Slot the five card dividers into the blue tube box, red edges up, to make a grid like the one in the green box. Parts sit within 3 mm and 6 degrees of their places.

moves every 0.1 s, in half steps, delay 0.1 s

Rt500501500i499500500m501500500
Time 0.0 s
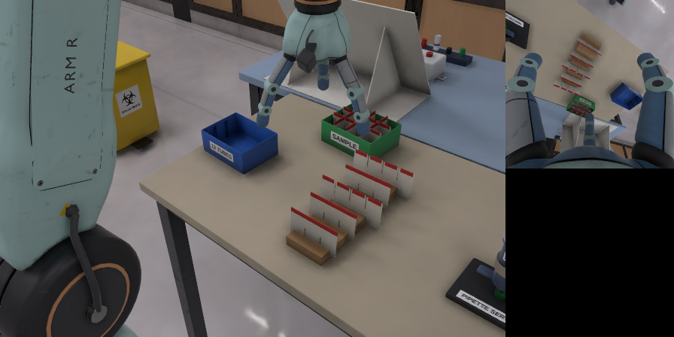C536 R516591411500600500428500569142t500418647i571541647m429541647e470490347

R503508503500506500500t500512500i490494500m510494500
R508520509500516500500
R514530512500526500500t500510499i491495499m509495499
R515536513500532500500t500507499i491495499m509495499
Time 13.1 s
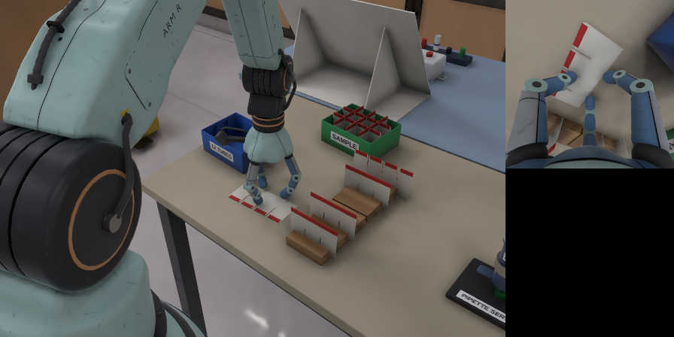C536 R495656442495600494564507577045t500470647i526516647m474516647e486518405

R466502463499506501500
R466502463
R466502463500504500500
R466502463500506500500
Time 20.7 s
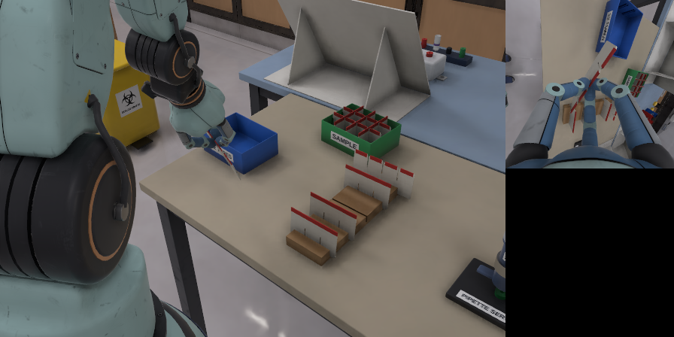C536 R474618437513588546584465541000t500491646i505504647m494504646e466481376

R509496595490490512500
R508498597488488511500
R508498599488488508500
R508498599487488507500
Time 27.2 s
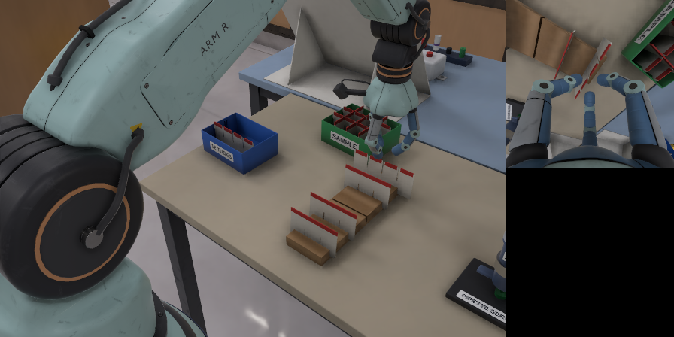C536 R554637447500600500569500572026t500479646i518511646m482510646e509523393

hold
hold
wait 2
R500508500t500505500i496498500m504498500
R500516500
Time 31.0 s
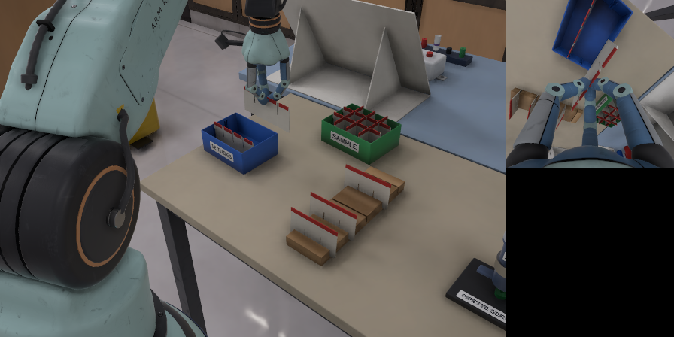C536 R495623481497600503572500570000t500492646i506504646m494504646e478516406

R457520524
R477522513503502503500
R491518505
R500510500
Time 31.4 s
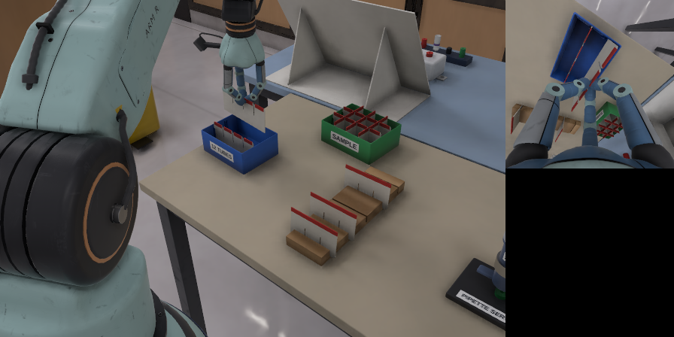C536 R485627487496600504573500569000t500492646i506504646m494504646e474521410

hold
hold
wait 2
R501504501
R500510503499500499500
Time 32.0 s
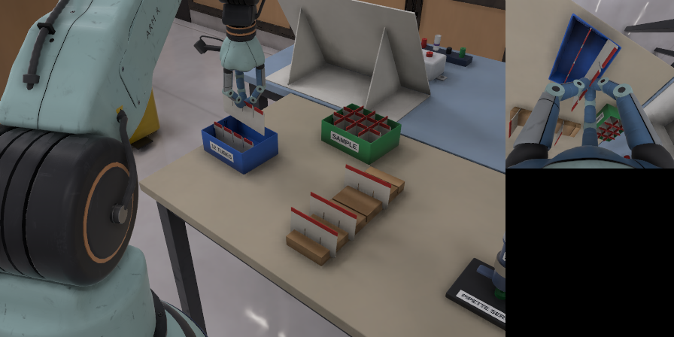C536 R485628487495600505573500568000t500492646i506504646m494504646e474521410

R499514501
R499512501
R501512499
R503512497
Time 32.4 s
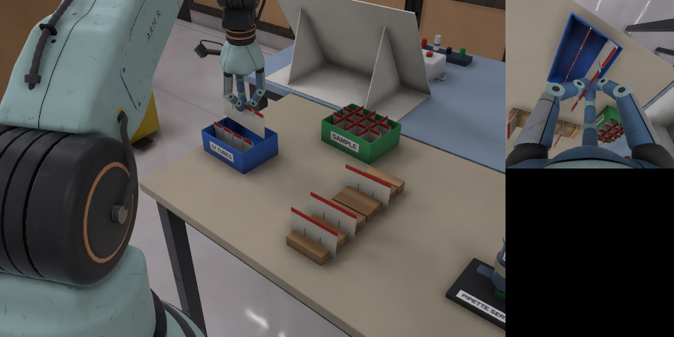C536 R485631487496600504573500568000t500492646i506504646m494504646e474523411

R501512499499500499500
R500512500
R499514501496500496500
R498514504495500494500
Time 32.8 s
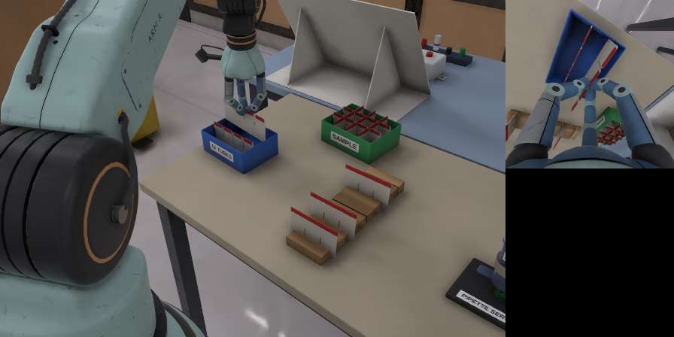C536 R485633487496600503573500568000t500492646i506504646m494504646e474525412

R496518504495500494500
R496524504496500496500
R497526503497500497500
R499528501
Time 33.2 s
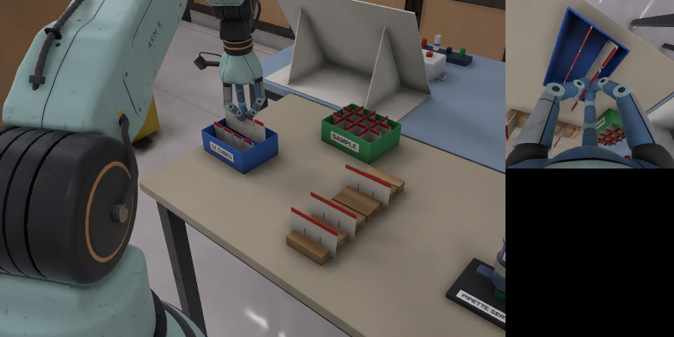C536 R485637488500600500573500568000t500492646i506504646m494504646e472530414

R500526500
R500524500
R500518500
R500510500
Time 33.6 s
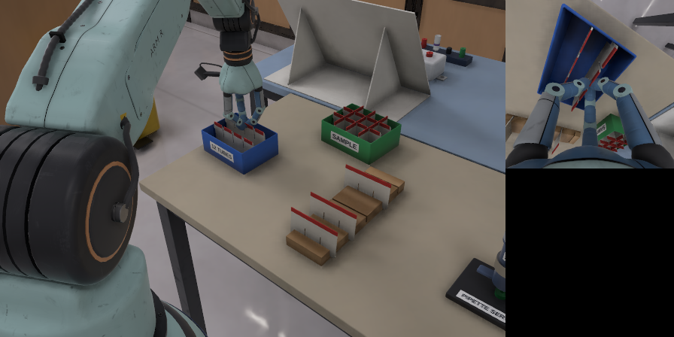C536 R484643488501600499573500569000t500492646i506504646m494504646e472534416

R500506500
hold
hold
hold
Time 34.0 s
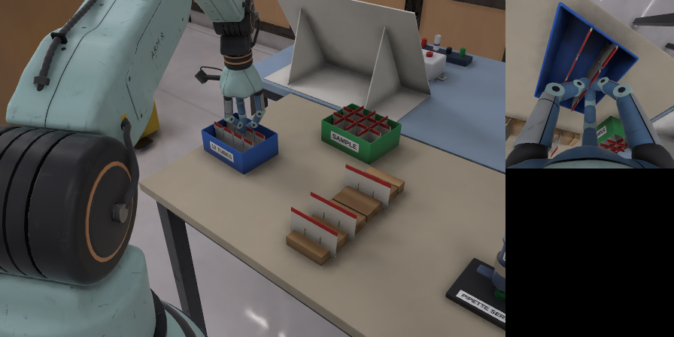C536 R484645488501600499573500569000t500492646i506504646m494504646e472536416

Rt500506497i493496496m507495496
R500502500t500501500i499500500m501500500
Rt500498500i502501500m498501500
Rt500496500i504502500m496502500
R500500500t500489500i509504500m491505500
R500494500t500487499i510505500m490505500
R501482499t500492500
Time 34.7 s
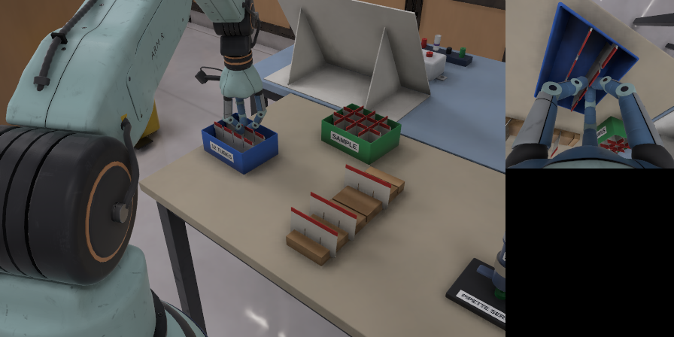C536 R484645488501600499573500569009t500486647i510507646m490507646e472536416

R503468497
R517454486500498500500
R534446471t500501500i502500500m499500500
R553458454
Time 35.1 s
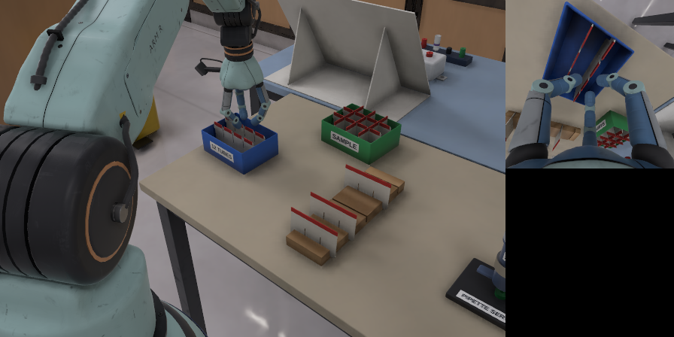C536 R486638487501600499572500569026t500478647i517511646m482511646e473530414

R571474442499498501500
R579488435
R580496433500498500500
R580498433
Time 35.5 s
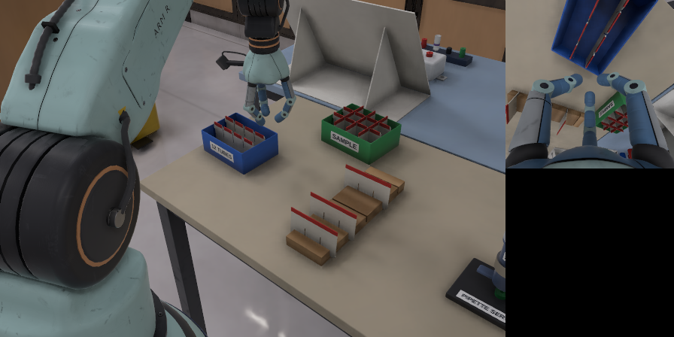C536 R500632475500600499572500570026t500479646i519511646m482511646e481519407

R579498432
R579500432499498499500
R582500432
R579500435500498500500
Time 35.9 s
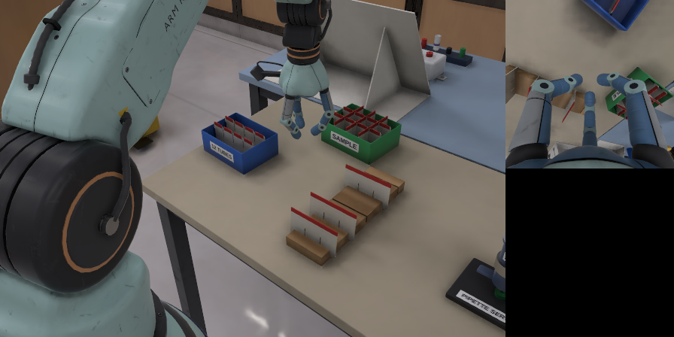C536 R518632460501600500571500571026t500479646i519511646m482511646e490513399

R579502432
R580504433500498500500
R574506439
R557518452497498500500
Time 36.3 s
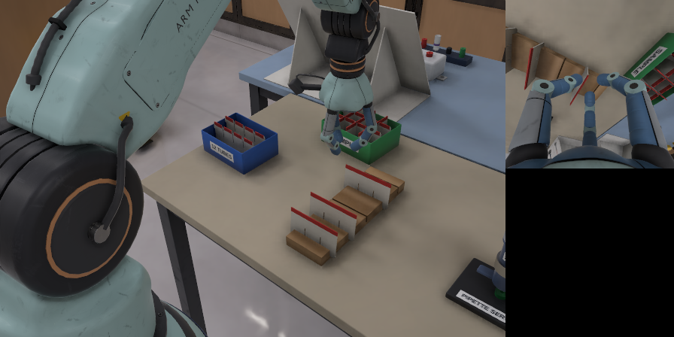C536 R535632445500600500570500572026t500479646i519511646m482511646e500510392

R538526467
R520524484500498500500
R506516495
R500510500
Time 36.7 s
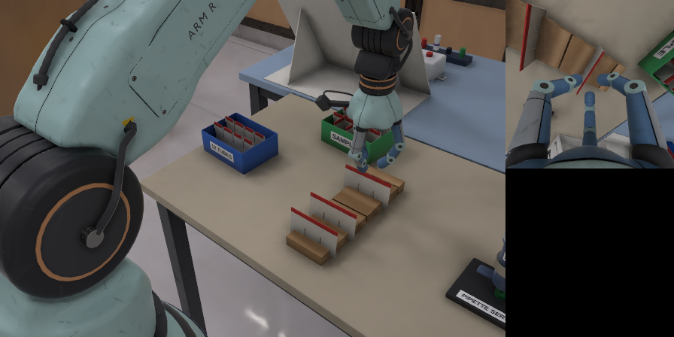C536 R545637438500600500569500573026t500479646i519511646m482511646e505513389

hold
R500502500
hold
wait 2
R499506499t500505500i497498500m504498500
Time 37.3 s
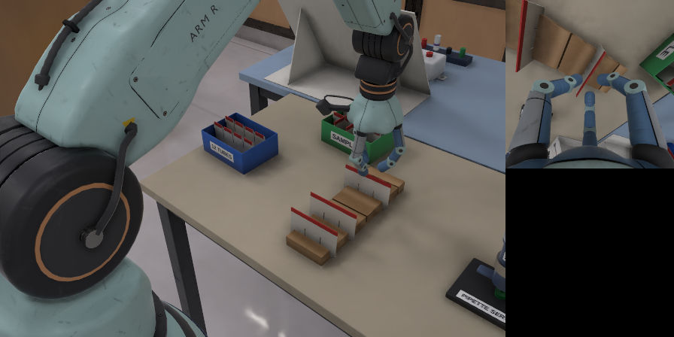C536 R545638438500600500568500573026t500479646i519511646m482511646e506514390

R499514499
R499518499t500505500m504498500
R499518499t500505500i497498500m504497500
R499516499t500505500i497498500m504497500
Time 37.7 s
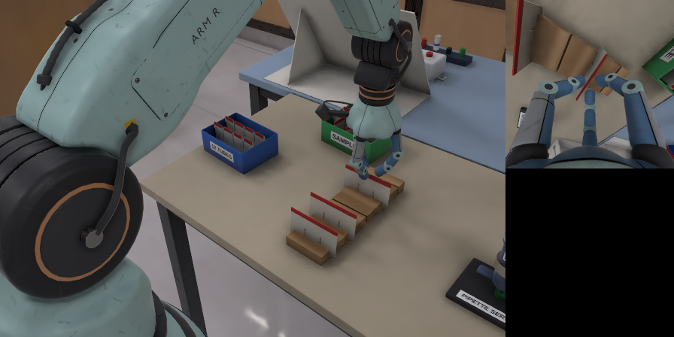C536 R544641437500600500568500573018t500484646i516509646m486509646e506515390

R500512500t500505500i497498500m504497500
Rt500505500i496498500m504498500
R500502500t500505500m504498500
Rt500503500i496498500m505497500
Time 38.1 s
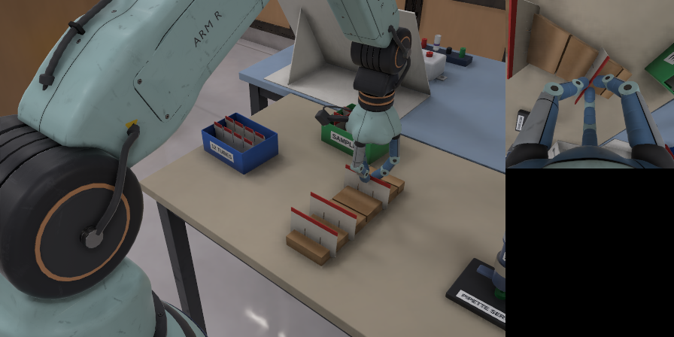C536 R544643437500600500568500573007t500490647i512507646m490506647e507517391

Rt500499500m500500499
Ri496497500m499500499
Ri496497500
Ri496497500
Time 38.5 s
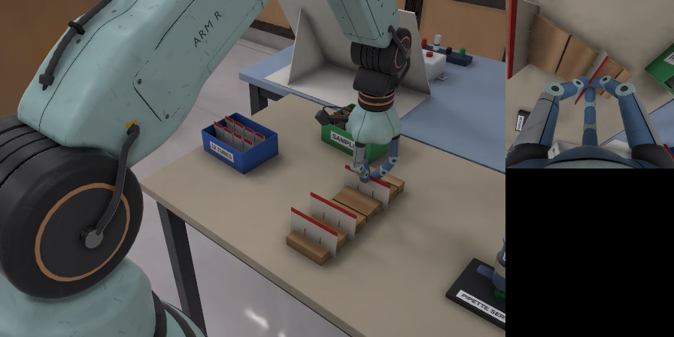C536 R544643437500600500568500573005t500489647i509505647m491506646e507517391

R500496500t500503498i498498498m502498499
R500488500t500508496i493496495m508495496
R500472500t500512493i488493491m513492492
R500458500t500513493i487491491m513492491
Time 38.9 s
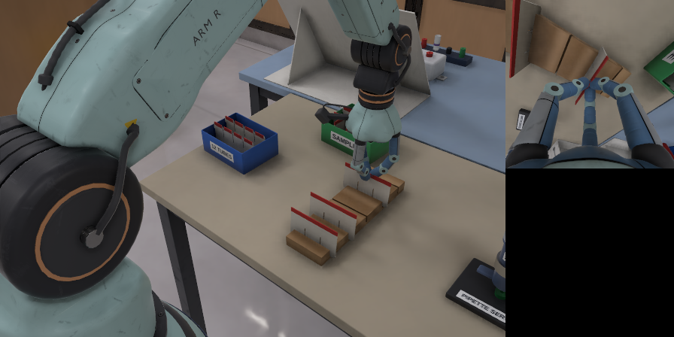C536 R544641437500600500568500573001t500491646i506504646m493505646e507516391

R496450501t500512494m511492492
R490444507500498500500
R481448515500490500500i489491492
R471454522500480500500t500511494
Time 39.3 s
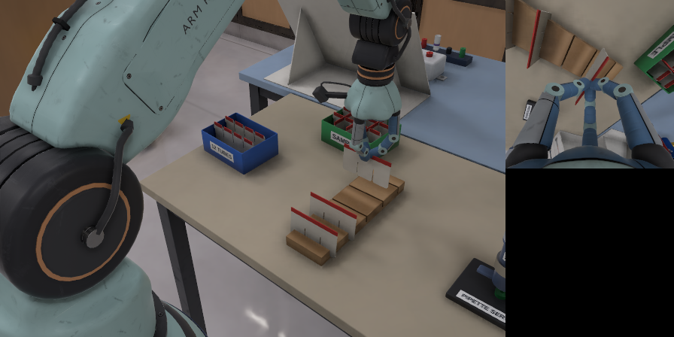C536 R543630438500600500567500574000t500492646i506504645m494504645e503509388

R462464527499472501500
R456474532499468501500
R453484535500466500500
R452492534500466500500
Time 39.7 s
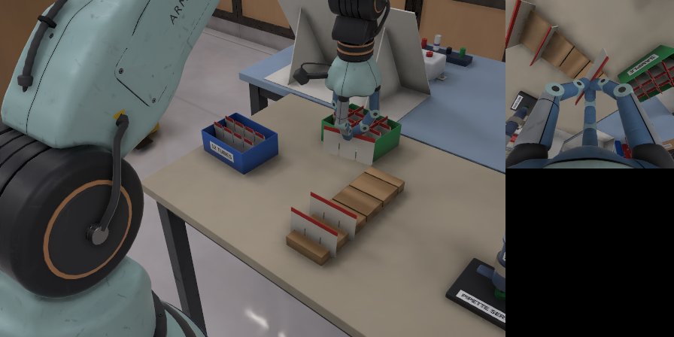C536 R534623445500600500550500587000t500492646i506504645m494504645e498505388

R451496535500466500500
R452498537500466500500
R449498536500464500500
R451500535501466501500
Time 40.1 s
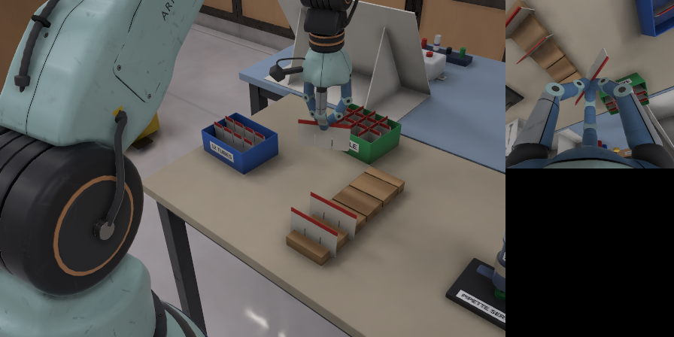C536 R523622452500600500525500597000t500492646i506504645m494504645e492504392

R452500537501466501500
R452500537500464500500i490490492m510491493
R451500535500466500500
R451500535500466500500
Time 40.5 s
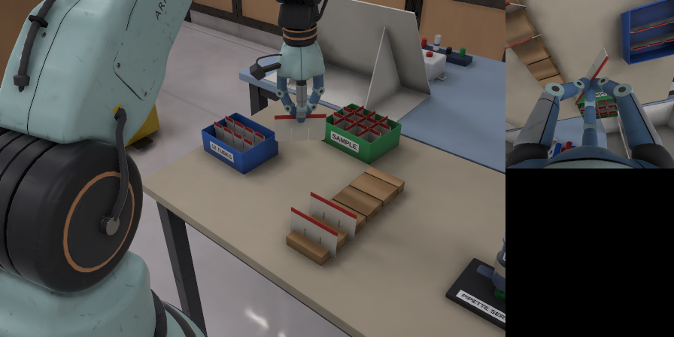C536 R513622460500600500498500600000t500492646i506504645m494504645e487506396

R451500535500466500500
R452500537501466501500
R449502536501464501500
R449500536500466500500
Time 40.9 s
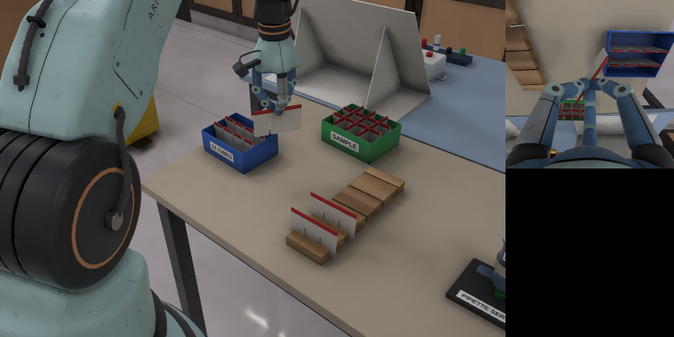C536 R502622468500600500472500596000t500492646i506504645m494504645e481508400

R451502535500466500500
R453506535500466500500
R456512532500466500500
R462520527501466501500
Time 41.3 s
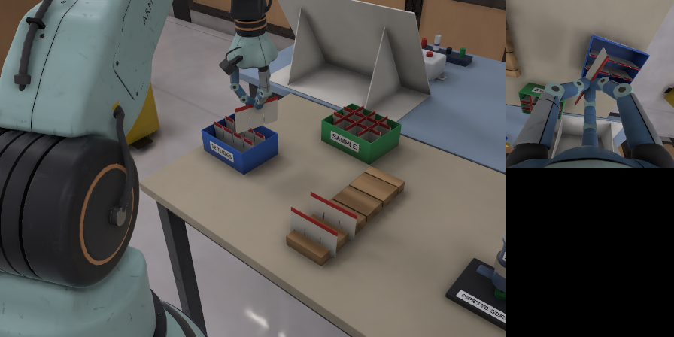C536 R491623476500600500448500585000t500492646i506504645m494504645e476511404

R478520518501470501500
R493516507501476499500i491489493
R500510500501486499500
hold
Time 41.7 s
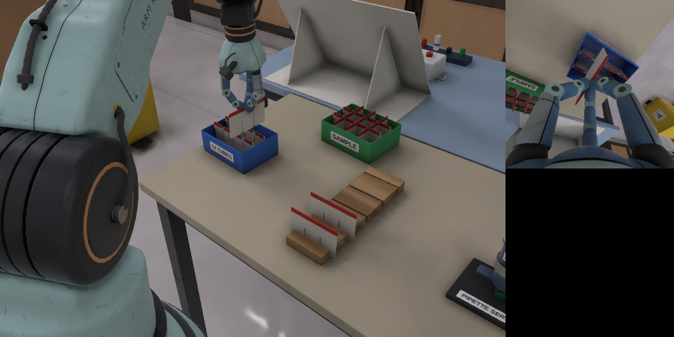C536 R487627479500600500431500573000t500492646i506504645m494504645e474515407

hold
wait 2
R499502501500504497500
R496506501497506494500
R496508501499504496500
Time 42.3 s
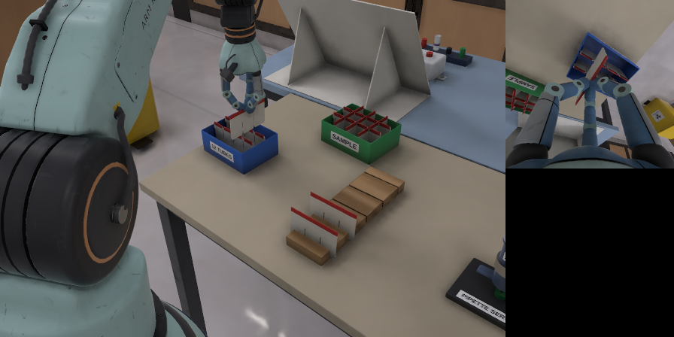C536 R487627479501600501432500573000t500491646i506503645m494504645e473516407

R499510501m509491494
R500518500
R500524500
R500528500
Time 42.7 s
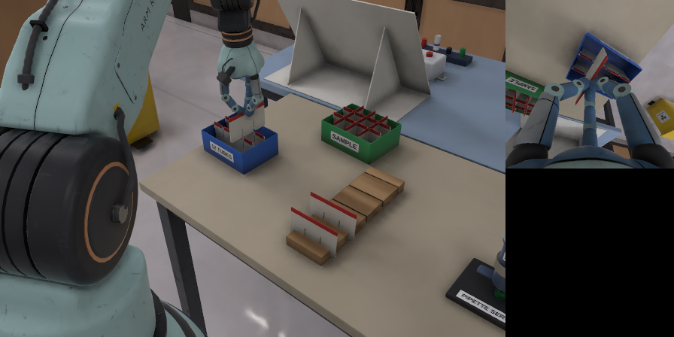C536 R486630479503600500433502574000t500491646i506503645m494504645e473517408

R500530500
R500526500
R500520500
R500518500
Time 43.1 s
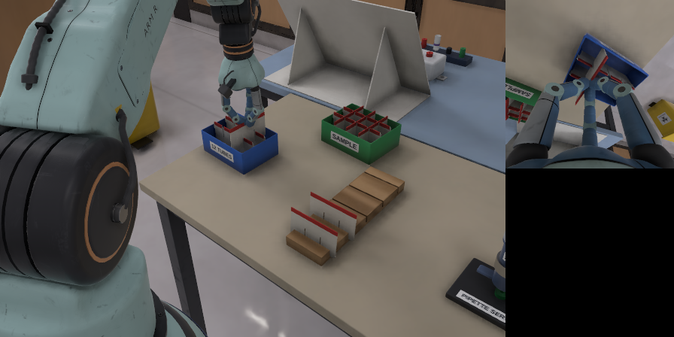C536 R486636479503600500433502574000t500491646i506503645m494504645e473521410

R500520500
R500522500
R500522500
R500518500
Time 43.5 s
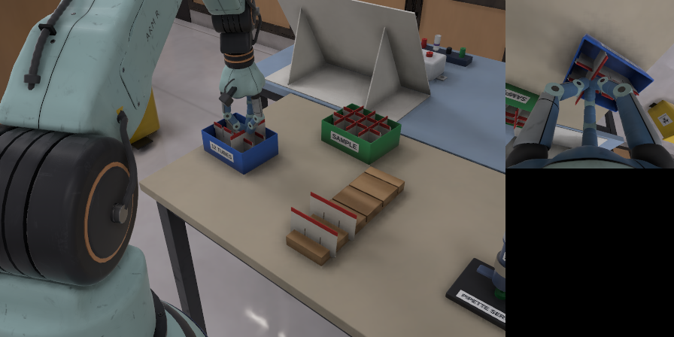C536 R486640479503600500433502574000t500491646i506503645m494504645e473524411

R500512500
hold
R500502500
hold
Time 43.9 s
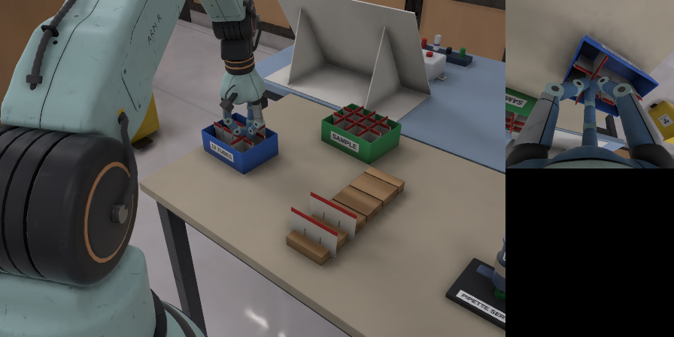C536 R486643479503600500433502574000t500491646i506503645m494504645e473525412

Ri492489493m508491493
Rt500496499i501501501m499500501
Ri501502502m500500501
Rt500496500m501500501
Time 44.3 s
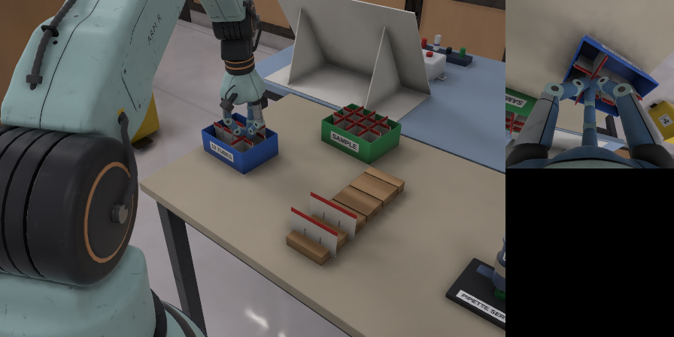C536 R486643479503600500433502574000t500490646i506503646m494503645e473525412

Rt500495500
Rt500495499
Rt500495500i500500499m500499500
R500502500499500499500t500492501m499500500
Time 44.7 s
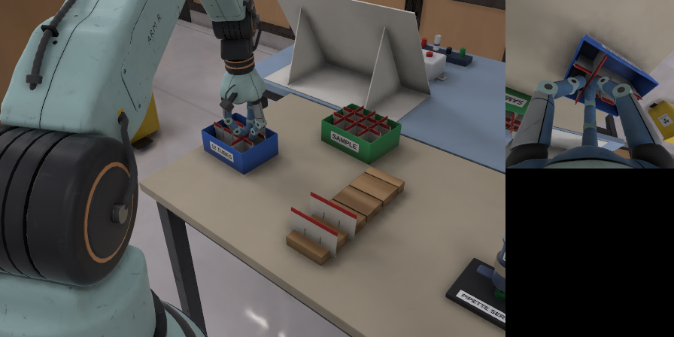C536 R486643479503600500433502574005t500484645i507504647m494504647e473525412

hold
hold
Rm498500500
Rm498500501
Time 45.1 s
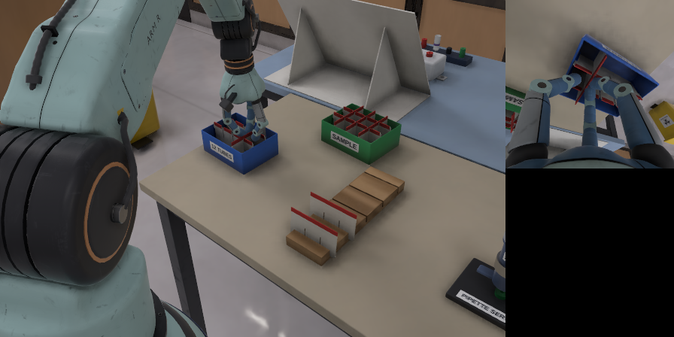C536 R486643479503600500433503574011t500476646i507504646m493504646e473526412

Rm497499501
Ri500500501m497499502
Ri499499500
R500498503i499498500m498499501
R498492504500502500500i499499500m498499501
R497474503500510500500i499500500
R502456496501520501500i500501500m501501499
R515454475501528501500m502501499
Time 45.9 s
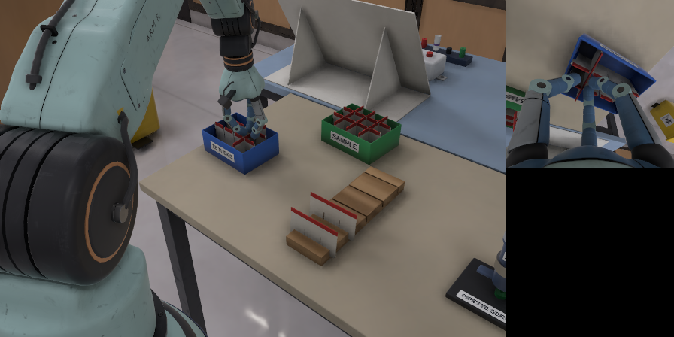C536 R486640480503600500436503576011t500476646i506503647m491503648e473524412

R531460454500534500500
R540472441499538501500
R542486436499538501500
R545494434500540500500
